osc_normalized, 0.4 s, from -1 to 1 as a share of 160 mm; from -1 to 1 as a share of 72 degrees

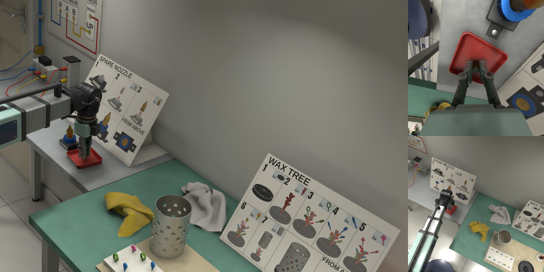R 640 121 34, 0 0 -100, 92 40 0, 14. Camera -167 -1031 922, 69 55 -47, 68 -71 17

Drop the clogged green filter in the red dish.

[0.001, 0.000, -0.018, 0.000, 0.000, 0.000, 0.86]
